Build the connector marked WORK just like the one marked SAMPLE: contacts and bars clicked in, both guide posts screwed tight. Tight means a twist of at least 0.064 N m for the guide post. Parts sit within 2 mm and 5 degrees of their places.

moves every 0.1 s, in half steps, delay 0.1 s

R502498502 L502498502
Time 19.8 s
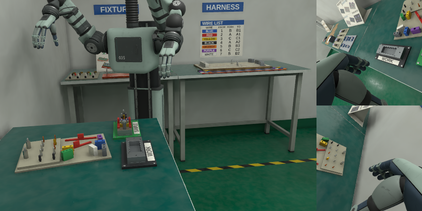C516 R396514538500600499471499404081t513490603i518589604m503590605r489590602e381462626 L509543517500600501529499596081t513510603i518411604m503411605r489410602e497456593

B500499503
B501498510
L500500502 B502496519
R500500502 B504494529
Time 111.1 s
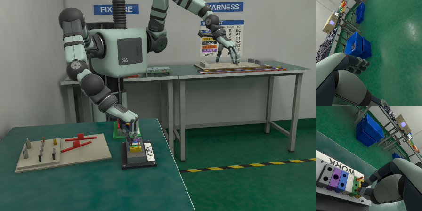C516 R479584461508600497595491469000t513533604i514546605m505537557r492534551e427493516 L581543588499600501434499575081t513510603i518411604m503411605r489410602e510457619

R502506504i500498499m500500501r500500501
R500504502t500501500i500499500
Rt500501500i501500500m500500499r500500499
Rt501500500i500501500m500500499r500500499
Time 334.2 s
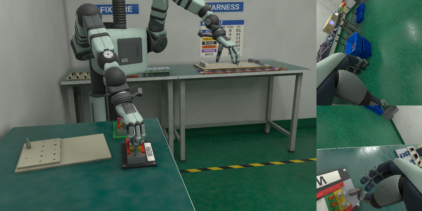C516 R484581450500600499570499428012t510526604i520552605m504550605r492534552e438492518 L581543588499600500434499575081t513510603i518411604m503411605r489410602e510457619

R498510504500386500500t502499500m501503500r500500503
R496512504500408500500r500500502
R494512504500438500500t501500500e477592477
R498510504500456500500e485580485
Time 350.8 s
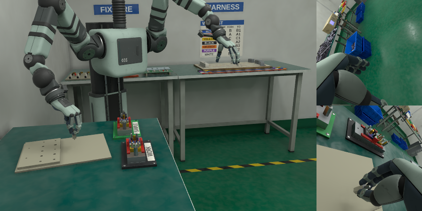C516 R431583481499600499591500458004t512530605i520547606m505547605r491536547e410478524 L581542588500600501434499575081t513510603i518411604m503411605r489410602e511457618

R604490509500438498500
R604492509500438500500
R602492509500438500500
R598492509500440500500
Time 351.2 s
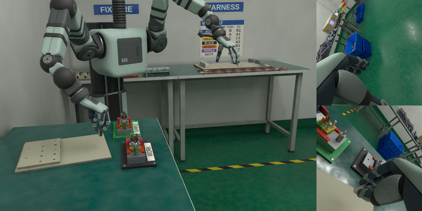C516 R453582482500600499600500503004t512530605i520547606m505547605r491536547e421482521 L581542588500600501434499575081t513510603i518411604m503411605r489410602e511457619

R592494509500444500500
R576498508500454500500
R560504507500464498500
R540510506498478498500
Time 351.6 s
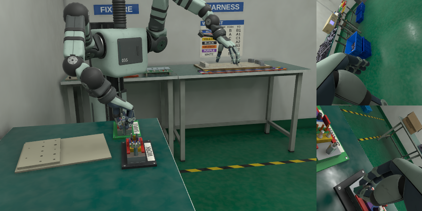C516 R474581484500600499589501545004t512530605i520547606m505547605r491536547e433492517 L581543588499600501434499575081t513510603i518411604m503411605r489410602e511457619

R522512503498490500500
R508508502
R500502502500500500500
hold
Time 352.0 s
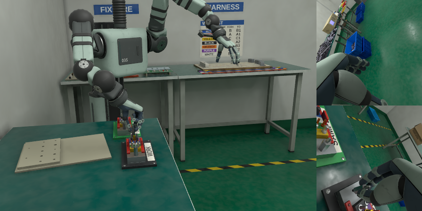C516 R479584484500600499585501552004t512530605i520547606m505547605r491536547e435495516 L581543588499600501434499575081t513510603i518411604m503411605r489410602e510457619

hold
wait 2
R502500504
R504504506
R504504504
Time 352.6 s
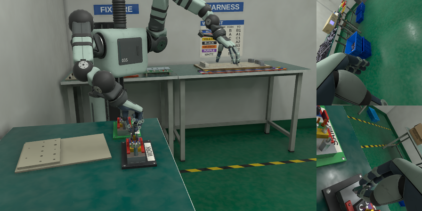C516 R479584484500600499585501552004t512530605i520547606m505547605r491536547e435495516 L581543588499600501434499575081t513510603i518411604m503411605r489410602e511457619

R502504504
R500504502
R500504502
hold
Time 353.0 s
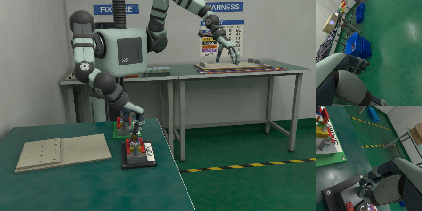C516 R479585484500600499585501552004t512530605i520547606m505547605r491536547e436496516 L581543588499600501434499575081t513510603i518411604m503411605r489410602e511457619

hold
hold
R500500502500548500500t501515494i498492497m500494497
R500500502500598500500t501516494i498491497
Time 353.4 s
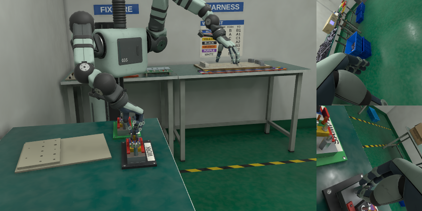C516 R479586484500600499591500541004t512530605i520547606m505546605r491536547e435494517 L581543588499600501434499575081t513510603i518411604m503411605r489410602e511457619

R500498504498618500500
R500498504498610500500m500494498
R500498502498570500500
R500498502500528500500t502512496i499494498m500495498
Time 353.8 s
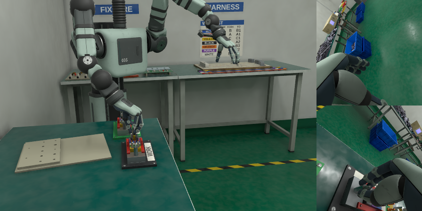C516 R479585484500600498596500474004t511530604i520546606m505547605r491536547e436482523 L581542588499600500434499575081t513510603i518411604m503411605r489410602e511457619

R500496502t501504499i500498499m500498499
R500492502500492500500t501500500i500501500m500501500
R500486502500450500500t500499500
R500478502500406500500i499501500m500501500
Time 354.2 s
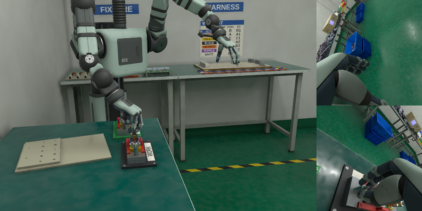C516 R479585484500600499597500474006t511529605i521547606m505548606r491536547e436480524 L581543588499600501434499575081t513510603i518411604m503411605r489410602e511457619

R500478502500384500500t500500499i499501500m500501500
R500484502500380500500t500497500i500504500m500503500r500499501
R502490502502382500500t501497500i500506500m500504500r500499504
R500496504502384502500r500498505
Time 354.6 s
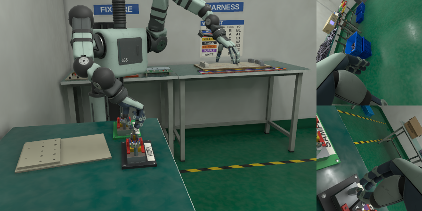C516 R480581484501600499584500554010t511527604i520549606m505550605r491535547e435491518 L581543588499600501434499575081t513510603i518411604m503411605r489410602e511457619

R496498500498388502500i500503500r500498505e507612476
R494498498498392502500m501501500r500499505
R498498502500390502500e552578505
R500506506500384502500e571552522
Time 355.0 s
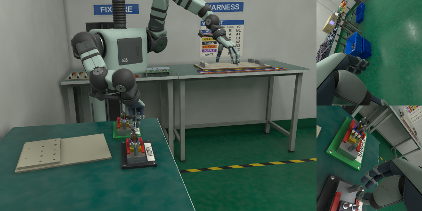C516 R480581484501600499518501598015t512526604i520553606m505553606r491533554e437514512 L581542588500600501434499575081t513510603i518411604m503411605r489410602e510457619

R502514506502380502500e581520528
R502520506502382502500e578498534
R500510504500416500500
R498502504t501501500i500498500m500499500
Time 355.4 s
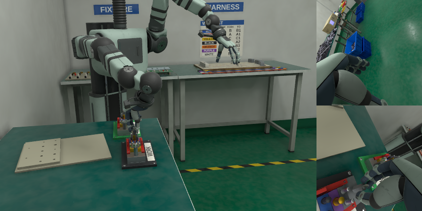C516 R480585484500600500439500579015t512526604i520553606m506553606r491533555e452519517 L581542588499600500434499575081t513510603i518411604m503411605r489410602e510457619

Rt501504500i500494500m500495500
Rt500505500i500493500m500494500
Ri500493499m500494499
R500498504500502500500t500504500i500498499m500500499
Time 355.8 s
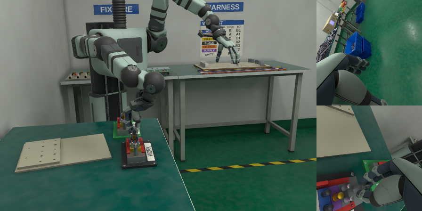C516 R480585484501600500434501575008t513529605i520549606m506550606r491533555e454518519 L581542588499600501434499575081t513510603i518411604m503411605r489410602e510457619

R500500502500536500500t501504498i499495498m499496498
R500500502498582500500t501510496i498493497m499494497r500501498
R498500502498610500500t501511496i498491497m499492497r500500497
R498498504500618498500t501509497m500494498
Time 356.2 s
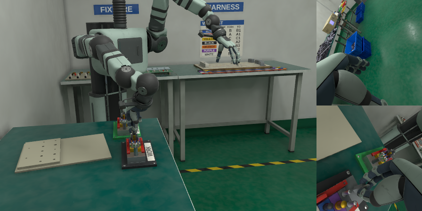C516 R480585484500600499467501594005t513531604i521549606m505548605r491534554e451517517 L581543588499600501434499575081t513510603i518411604m503411605r489410602e510457619

R500498504500618498500m500496498r500500498
R500498504498618500500i498493498r500500498
R500498504498618500500r500500498
R500498504498620498500t502510497m500497499r500500498
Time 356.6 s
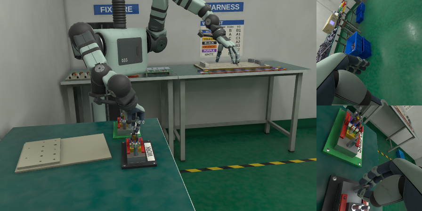C516 R479585484500600499551501586004t512530604i521547606m505547605r491534551e435506513 L581542588499600501434499575081t513510603i518411604m503411605r489410602e510457619

R500500504498620498500t503511496r500501498
R502500504498618498500t503513495i498493497m500496498r500501498e423454514
R502500504500618500500t503515495i498492497m500495498r500501498
R502500504500616500500
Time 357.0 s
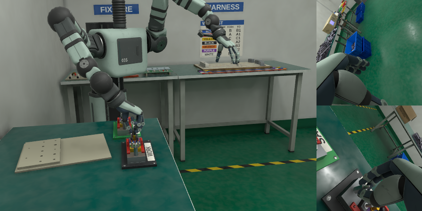C516 R479585484500600499599500516004t511530604i521546605m505547605r491535549e418492515 L581542588499600501434499575081t513510603i518411604m503411605r489410602e511457619

R502500504498584500500t504515495r500501499
R502500504498538500500t504513495i498494497r500501499
R502498504t502506498i499497499m500497499
R502494502500498500500t500499500i500501500m500500499r500499501
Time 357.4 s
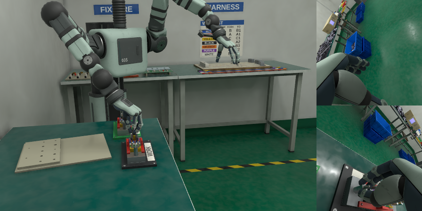C516 R479585484500600498595500467004t511531604i521546605m505548605r491536547e412488518 L581543588499600501434499575081t513510603i518411604m503411605r489410602e511457619

R502488502500462500500r500499501
R502480502500416500500t500499500i500501500m500501500
R502478502500388500500i500501500m500501500
R500482502500380500500t500498500i500502500m500503500
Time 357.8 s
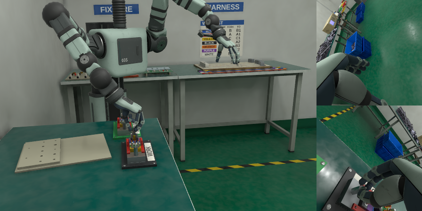C516 R479583484500600498600500506007t511529604i521547605m505548605r491535548e413488517 L581542588500600501434499575081t513510603i518411604m503411605r489410602e511457619

R502488502502380502500t501497500i499505500m500504500r500499503
R502494502502380502500r500499505
R500496504502380502500
R498498504500380500500t501499500r500500504
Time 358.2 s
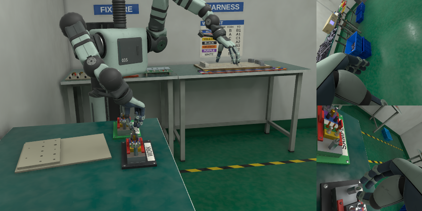C516 R480581484500600499559501581013t511526604i520552605m505552605r491534552e428497514 L581543588499600501434499575081t513510603i518411604m503411605r489410602e511457619

R498502504500380500500r500500503
R498508504500382502500e581570514
R500514504500382502500e577560522
R500520504500384502500e571550528
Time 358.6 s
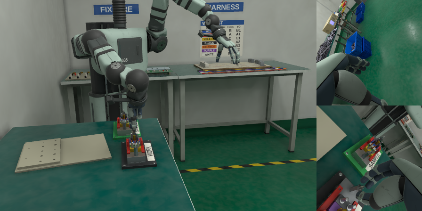C516 R480583484501600499465501594014t512526604i520552605m505553605r491534555e449515516 L581543588499600501434499575081t513510603i518411604m503411605r489410602e510457619

R498516504500416502500e543534518
R498504504500464500500i500499500e518514509
Rt500503500i500495500m500496500 Le504502496
Rt500504500i500494500
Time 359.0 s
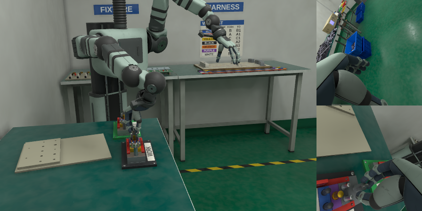C516 R480585484501600499433501574014t512526604i520552605m505552605r491534555e455518519 L581543588499600500434499575081t513510603i518411604m503411605r489410602e510457619

Ri500494499m500495500
R500500504500504500500t500503501i499499500m500501500
R500500502500536500500t500499500i499497499m500499499
R500500502500582500500t501505498i498494498m500496498
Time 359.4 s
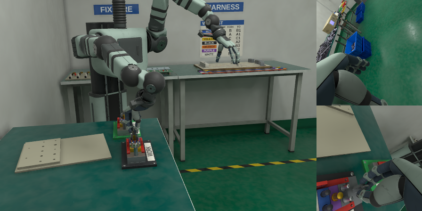C516 R480585484501600499436501577009t512529605i521550606m505550606r491534555e455518519 L581543588499600500434499575081t513510603i518411604m503411605r489410602e510457618

R498500504500612500500t501510496i498491497m500493497r500500497
R498498504498618500500t502514495i498490497m499492497
R500498504498618500500t501510496i498492497m499495498
R500498504498618498500t502509497i499494498m500496498r500500498
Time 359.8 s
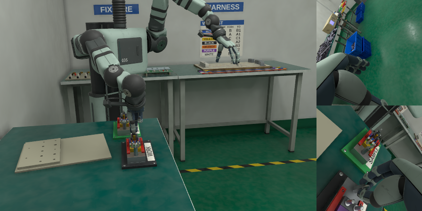C516 R479585484500600499510501600005t512530604i520547606m505547604r491534553e444512514 L581542588499600501434499575081t513510603i518411604m503411605r489410602e510457619

R500498504498620498500m500498499r500500498
R500498504498620498500r500500498
R500498504500618498500t503511497r500500498
R500500504500618498500t503512496i498494498m500497499r500501498
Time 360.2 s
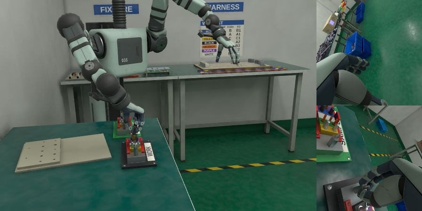C516 R479585484500600499583501556004t511530604i521547605m505547604r491534550e426498514 L581542588499600501434499575081t513510603i518411604m503411605r489410602e511457619

R502500504498618500500t504514495i498493497r500501498
R502500504498616500500m500496498r500501498e455470516
R502498504498584500500t504514495i498493497m500495498
R502498504500538500500r500501499
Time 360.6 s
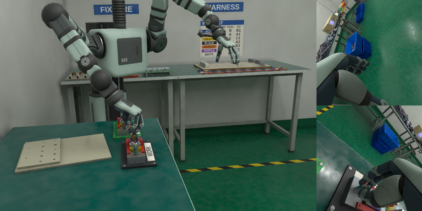C516 R479585484500600498597500477004t511530603i521546605m505547604r491535548e413489517 L581542588499600501434499575081t513510603i518411604m503411605r489410602e511457618

R502500502500508500500
hold
Rt505513496
R502498502t502506498i499497499m500498499
R502494502t500499500i500501500m500500499
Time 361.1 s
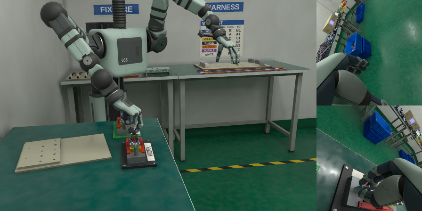C516 R479585484500600498595499468004t511530604i521546605m505547604r491536547e412488518 L581542588499600501434499575081t513510603i518411604m503411605r489410602e511457618

R502488502500468500500m500501500
R502480502500420500500i500501500m500501500
R500478502500388500500t500500499i500501500m500501500
R500480502500380500500t500499500i500503500m500503500
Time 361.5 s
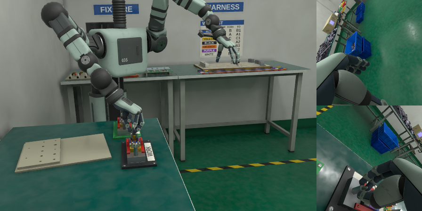C516 R479584484500600499600500494007t511528604i521547605m505548604r491536547e413489517 L581542588499600501434499575081t513510603i518411604m503411605r489410602e511457618

R500488502500378502500t501498500i500505500m500504500r500499504
R502494504500378502500t501498501i499504500m500503501r500498505
R502498506502380502500m500502501r500498506
R500498504502380502500t501499501r500499504
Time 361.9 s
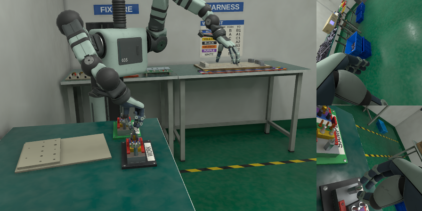C516 R480581484500600498568501574012t511527604i521551605m505552605r491535550e428497514 L581543588499600501434499575081t513510603i518411604m503411605r489410602e511457618

R498502502502380502500i500501500r500500503
R498506504500380500500e579568514
R498514504500382500500
R498520504500384502500
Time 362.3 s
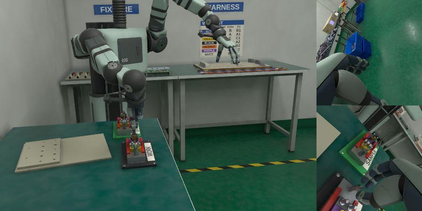C516 R480582484501600499486501599014t512526605i520553605m505552605r491534555e445512515 L581543588499600501434499575081t513510603i518411604m503411605r489410602e510457619

R498516504500416502500
R500506504500464500500t501502500m500499500
Rt501505500i500497500m500496500
Rt500506500i500496500m500495500
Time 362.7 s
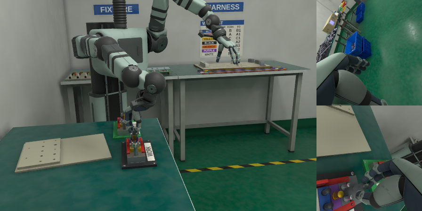C516 R480585484501600499433501574014t512526605i520553605m505552605r491534555e455519519 L581543588499600500434499575081t513510603i518411604m503411605r489410602e510457619

Rt500506500i500496500m500495500
R498498502500504500500t500503500i499500500m500499500
R498498502500538500500t501507497i499497499m500497498
R498500502498582500500t502512495i499494498m500494497r500500498
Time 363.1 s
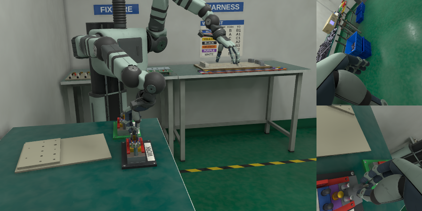C516 R480585484501600500434501575007t512530605i520551606m505549606r491534555e454519519 L581543588499600500434499575081t513510603i518411604m503411605r489410602e510457619

R496500504498610500500t502516493i499492497m500492496
R496498504500618500500t502514494i498492497m500494497r500500498
R498498506500618500500t502515494i498491497r500500498
R498496506500618498500m500498499r500500498
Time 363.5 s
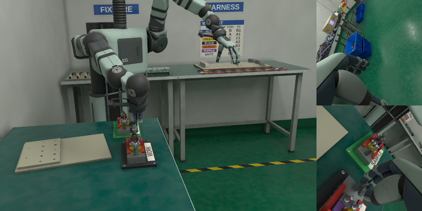C516 R480586484500600499499501600003t512532604i520550605m505545604r491534553e444513514 L581543588499600501434499575081t513510603i518411604m503411605r489410602e510457619

R498496508498620498500t503515495m500499500r500500498
R500498508498620498500
R500498508500620500500t505515494r500500498e417444510
R500498508500620498500
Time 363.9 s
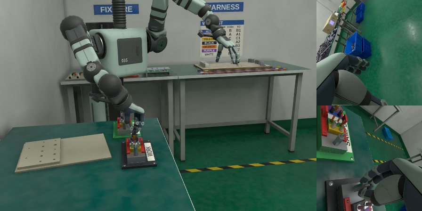C516 R479586483500600498576501565003t511532604i520550605m505545604r491534551e426498514 L581542588499600501434499575081t513510603i518411604m503411605r489410602e510457619

R502498508500618500500
R504498508500618500500t505516494r500501498
R504498506498584500500
R504498506498538498500t505514495i498493498
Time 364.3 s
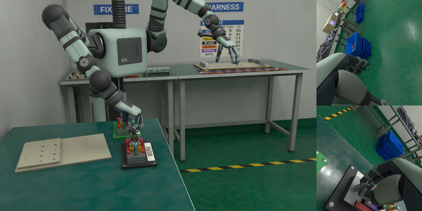C516 R478586484499600499599501484003t511532604i520550605m505545604r491534549e413489517 L581542588500600501434499575081t513510603i518411604m503411605r489410602e511457618

R506496504t502506498i499497499m500499500
R506494504500498500500t500499500i500500499m500500499r500499501
R506486504500464500500i500501500m500501500
R504478504500416500500
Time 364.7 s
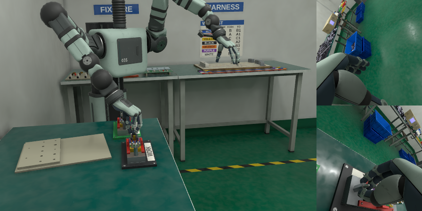C516 R478585484499600499595500470005t511530604i520550605m505545604r491534548e412488518 L581543588499600501434499575081t513510603i518411604m503411605r489410602e511457618

R504476506500386500500t500500499i500501500m500502500
R502480506500378500500t500499500i500502500m500503500
R500488502500378500500t501496500i500503500m500505500r500500502
R500494502500380500500i500502500m500505501r500500503
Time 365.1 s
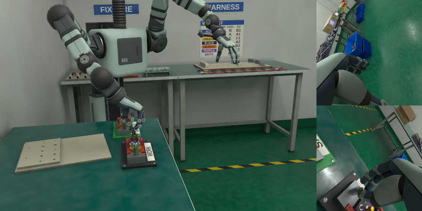C516 R479581484500600498588501548008t511529604i520552605m505547604r491534549e423494515 L581542588500600500434499575081t513510603i518411604m503411605r489410602e511457619

R500498504502380500500i500500501r500500504
R500498504502380502500t501499500i500499500m500503501r500500504
R500502504500380502500e588574507
R500506504500382502500r500500502
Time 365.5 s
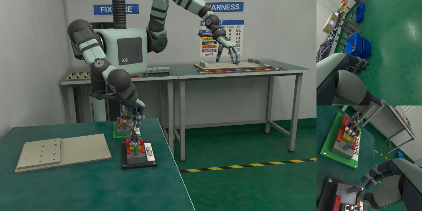C516 R480581484501600499529501596013t512526604i520553606m505551605r491534553e437505514 L581543588500600501434499575081t513510603i518411604m503411605r489410602e510457618

R498512504500382500500
R498520504500384500500
R498516502500416502500r500500501
R498506504500464502500
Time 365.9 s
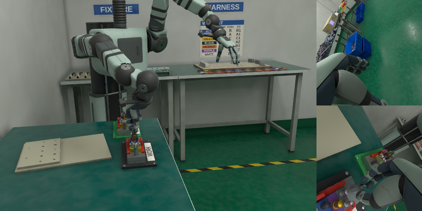C516 R480584484501600499446501584014t512526604i520552605m505553605r491534555e452517518 L581543588499600501434499575081t513510603i518411604m503411605r489410602e510456618

Rt500503500i500501500m500497500
Rt500504500m500496500
R498500502
R498500502500504500500t500504500m500496500
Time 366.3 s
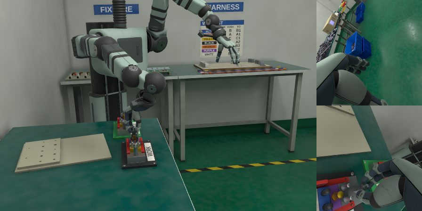C516 R480585484500600499433501574011t512528604i520553605m505551605r491534556e455518519 L581543588499600501434499575081t513510603i518411604m503411605r489410602e510456618

R498498504500536500500m501500500
R498498504498582500500t500503500
R498498502498612498500t501502499i500499500m500498499
R496498502500618498500t501507497i499497499m499496498r500500498
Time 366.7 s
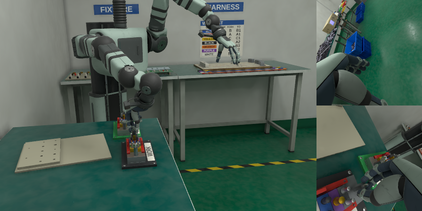C516 R480585484500600499466501594008t512531605i520554605m506550605r491534556e448515516 L581543588499600500434499575081t513510603i518411604m503411605r489410602e511456619

R496498504500618500500t502511496i499494499m499494498
R498498506500620500500t503514495i499493498m500494497r500500497
R498498506500620500500
R498498508500620498500t504513495r500500498
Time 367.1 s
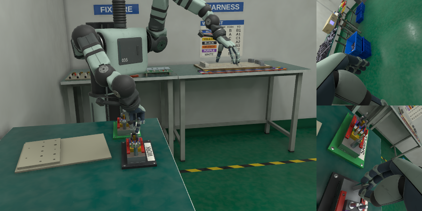C516 R480586483500600499541501591003t510533603i520551605m505545603r491534553e435506513 L581543588499600501434499575081t513510603i518411604m503411605r489410602e511456619

R498498508498620498500t505513495i499495498m500499500r500500498e413442511
R498498508498620500500t506513495r500500498e417452516
R500498508500620500500r500500498
R502498508500618500500t507512496m500498500r500501498
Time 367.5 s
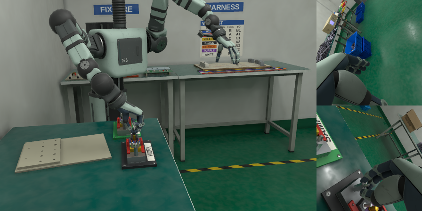C516 R479586483500600498596501527001t509534603i520550604m505544603r491534551e417493515 L581542588499600501434499575081t513510603i518411604m503411605r489410602e510457619

R502498508500584498500
R504496508498538498500t508512496r500501498
hold
hold
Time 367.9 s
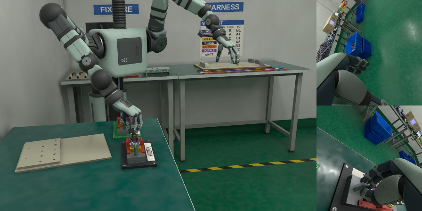C516 R478586483500600498595500468001t509534603i520550604m505544604r491535548e411489518 L581542588499600501434499575081t513510603i518411604m503411605r489410602e511457618

R506496506500500500500t507511496r500501499
R506492506500494500500t503505498i499498499m500499499
R506484506500452500500t499500500i500501500m500501500r500500501
R506478506500406500500t500499500r500499501
